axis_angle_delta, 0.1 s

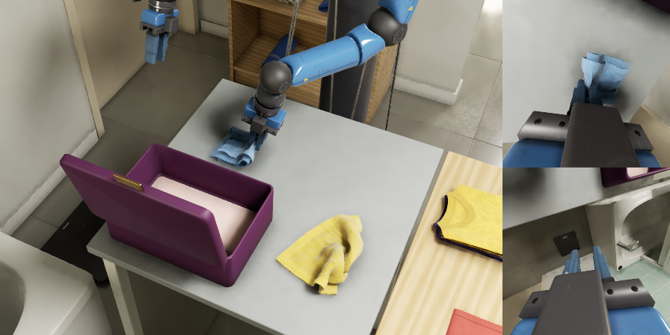R 437 -325 212, 38 0 -92, 92 0 38, 28. L 443 -26 56, 9 -19 -98, 11 -98 19, 10. Base. Camera 1448 541 1225, -58 -34 -74, -50 87 0

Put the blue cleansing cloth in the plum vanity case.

right position: 0.0 0.0 0.0
left position: 0.2 -0.1 2.0; rotation: 0.42 -0.80 -0.42 1.0; gripper: 0.8
base: 0.0 0.0 0.0
